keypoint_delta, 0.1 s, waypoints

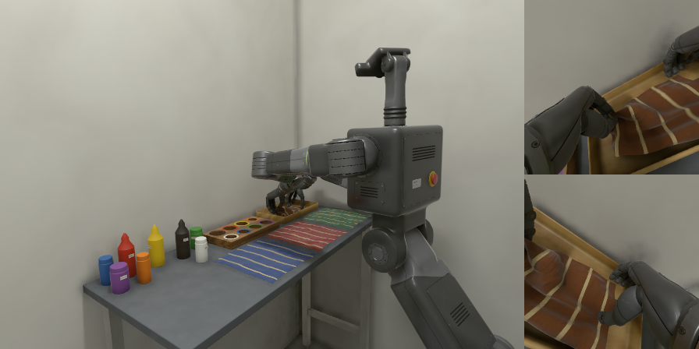R 162 428 1633, -6 100 -5, -79 -1 61, 69, tips 15 5 125, 22 89 125, 4 89 125, -12 89 122, -27 87 110. L 64 407 1487, 6 98 21, 79 9 -61, 0, tips 16 -46 121, 16 -59 126, 4 -54 123, -13 -51 122, -28 -53 110. Base. Camera 448, 0 16 99, 100 3 0

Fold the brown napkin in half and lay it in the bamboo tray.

R502502500494501502502499497t500501500i500499500m500500500r500499500l499504499 L499500500503501498496500503t503477487i503521492m501505498r500499500l500500500 B499500500
